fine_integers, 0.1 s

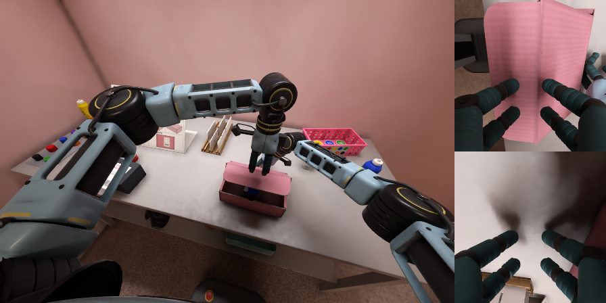R 622 -3 31, 20 45 -87, -98 13 -16, 25, tips 19 -20 131, 19 20 131, -19 20 131, -19 -20 131. L 446 -1 215, -6 0 -100, 100 -4 -6, 24, tips 19 21 131, 19 -20 131, -19 -20 131, -19 20 131. Base. Head 14 45. Camera 134 20 572, 69 18 -71, 25 -97 0
62157,-275,3074,-17928,19548,2804,2465,1868,-2048,13096,1857,2037,13096,-1857,2006,13110,-1857,-1993,13129,44614,-62,21528,-22340,-21466,588,2410,1857,2050,13117,1857,-1979,13091,-1857,-1992,13118,-1857,2010,13122,0,0,0,2494,7804

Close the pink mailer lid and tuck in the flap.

62177,-282,3034,-17928,19552,2816,2476,1868,-2029,13091,1857,2063,13104,-1857,1995,13115,-1857,-1987,13134,44613,-14,20975,-22334,-21459,598,3136,1857,2650,13117,1857,-2579,13091,-1857,-2592,13118,-1857,2610,13122,-1,-2,1,2473,7803
